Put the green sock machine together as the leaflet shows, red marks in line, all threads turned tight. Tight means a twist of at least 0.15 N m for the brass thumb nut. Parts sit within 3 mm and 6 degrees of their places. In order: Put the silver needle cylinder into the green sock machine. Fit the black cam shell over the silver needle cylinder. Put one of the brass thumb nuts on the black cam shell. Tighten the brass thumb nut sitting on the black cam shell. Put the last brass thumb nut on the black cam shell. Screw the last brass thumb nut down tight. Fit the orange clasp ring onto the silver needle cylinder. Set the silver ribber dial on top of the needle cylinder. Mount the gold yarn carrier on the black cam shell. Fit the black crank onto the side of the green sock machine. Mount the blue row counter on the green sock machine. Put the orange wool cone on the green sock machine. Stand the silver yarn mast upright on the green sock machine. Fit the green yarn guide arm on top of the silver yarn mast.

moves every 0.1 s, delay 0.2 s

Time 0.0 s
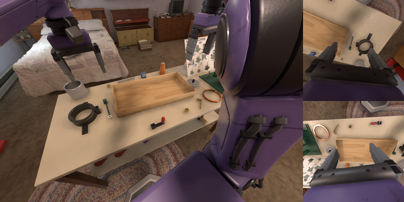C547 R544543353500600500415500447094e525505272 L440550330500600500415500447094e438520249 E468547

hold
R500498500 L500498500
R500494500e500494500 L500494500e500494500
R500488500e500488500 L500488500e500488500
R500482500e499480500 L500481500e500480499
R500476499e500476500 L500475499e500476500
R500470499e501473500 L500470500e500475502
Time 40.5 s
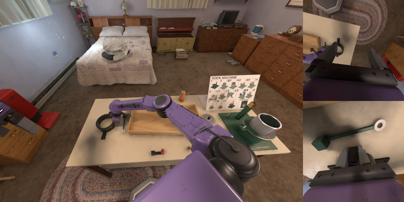C547 R429678354479598499505500400031e512591327 L380585290500600500400500491094e402514211 E468547

R524457511500504501500e537471521
R539450517500507502500e551466525
R549449521500508502500e559465523
R555452523500510502500e560467519
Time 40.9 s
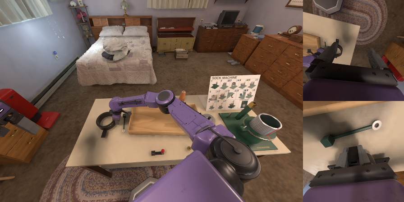C547 R433671356481598500502500400031e517585331 L380585290500600500400500491094e402514211 E468547

R557456524499510501500e560472512
R558460524499511501500e559478507
R560462525499511501500
R562464526500511501500
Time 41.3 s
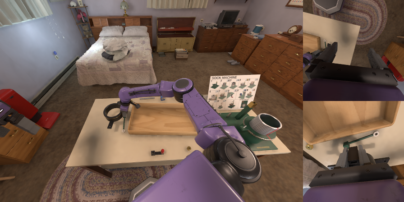C547 R449655363480598502492500400031e536574337 L380585290500600500400500491094e402514210 E468547

R563465526500511501500
R563465526500511501500e554488491
R563466526500511501500e552492488
R562465526501511501500e549495486
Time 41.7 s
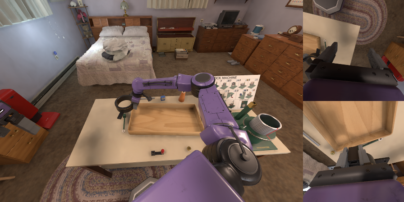C547 R470643372481598504479500402031e555568337 L380585290500600500400500491094e402514211 E468547

R562466526501511501500
R563466526501511501500
R563466526500511501500
R563466526501511501500
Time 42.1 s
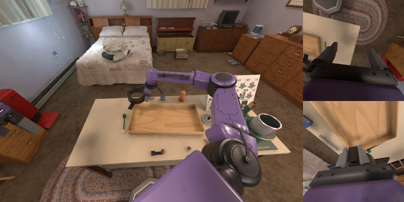C547 R491633381482598507467500406031e572565333 L380585290500600500400500491094e402514211 E468547

R563465525501511502500
R563466525501511502500
R564466525501511501500e523505486
R564466525501511501500e519503487
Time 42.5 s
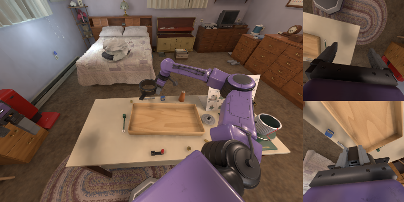C547 R513622389482598509455500411031e584564327 L380585290500600500400500491094e402514211 E468547

R564466526501511501500e515502489
R563465526501511501500
R562465525501511501500
R558467523501510501500
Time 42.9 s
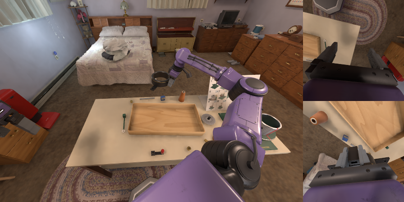C547 R537610399484598511443499418031e591564322 L380585290500600500400500491094e402514210 E468547

R552471520502509501500
R540478515502507501500
R527484510
R514490505501502501500
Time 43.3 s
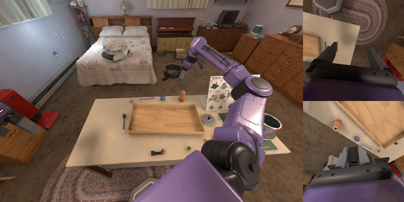C547 R554601406485598512434499424031e591563322 L379585290500600500400500491094e401514211 E468547

hold
hold
hold
R499497499502500501500
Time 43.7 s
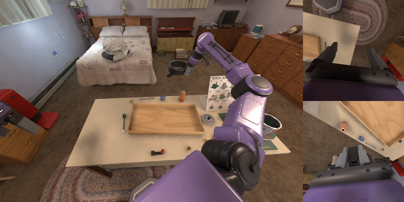C547 R562598409485598513432499427031e591562322 L379585290500600500400500491094e401514210 E468547

hold
R500497499502500502500
hold
hold
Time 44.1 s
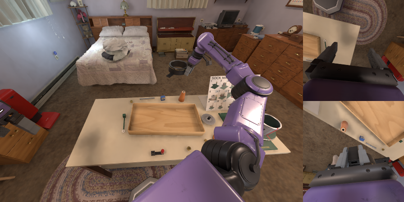C547 R562598409485598514431500427031e591562322 L379585290500600500400500491094e402514210 E468547

hold
B500500494
B499500484
B498500470
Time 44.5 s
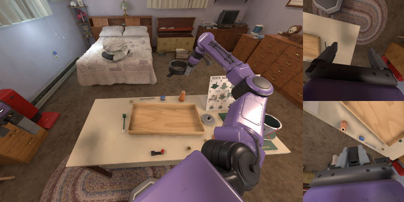C547 R562598409485598514432500427031e591562322 L379585290500600500400500491094e402514210 E468547

R502498499 L502499500 B498500458
B498500447
R503498499 B497500438
B497500431
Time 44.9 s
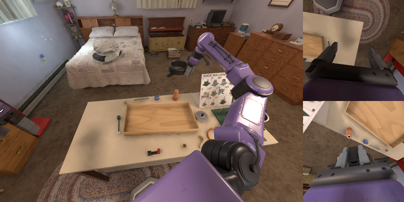C547 R562598409485598514432500427031e589562324 L380585291500600500400500491094e402514209 E468547

L500499499 B497500424
R501496498 B496500420
R501496499501501501500 B496500417
L501500499 B496500416
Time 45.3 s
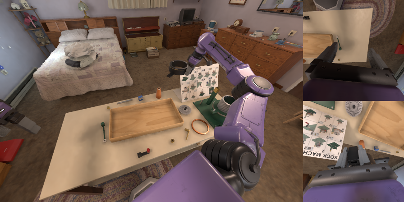C547 R562598409485598514432500427031e588562324 L380585291500600500400500491094e402514208 E468547

B496500417
B496500420
R498497498 B496500426
B497500432
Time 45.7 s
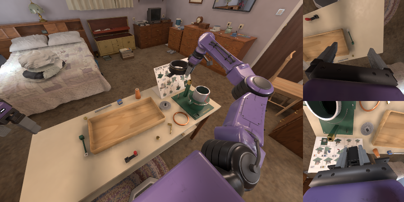C547 R562598409485598514431499428031e588562324 L380585291500600500400500491094e402514208 E468547

B497500441
B498500450
R498497500 L498500498 B498500462
R497497500 L498500497 B499500474
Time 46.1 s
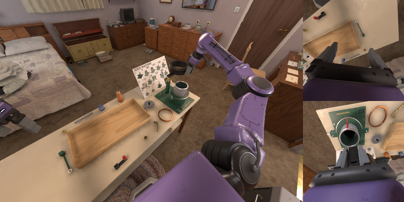C547 R562598409485598514431499428031e589562323 L380585291500600500400500491094e401514209 E468547

B499500487
R496496499501499501500 L498500497
hold
hold
